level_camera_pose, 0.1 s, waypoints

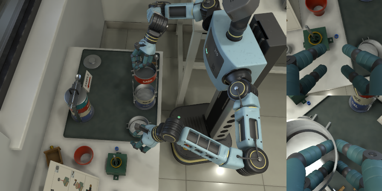R -22 990 732, -39 81 -43, -70 3 71, 0, tips 18 -6 130, 19 6 131, -19 7 130, -19 -6 130. L -20 1025 383, -55 82 15, 26 0 97, 21, tips 18 19 131, 19 -19 131, -19 -19 131, -19 19 131. Base. Camera 1260, 0 87 50, 100 0 0
R495747433461581457430503571000t500500500i500500500m500500500r500500500 L495756346445582515526500597021t500500500i500500500m500500500r500500500 B500500500

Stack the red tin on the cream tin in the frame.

R494754433461581457429503570000t500525483i500461466m500461469r500537469 Li500501500
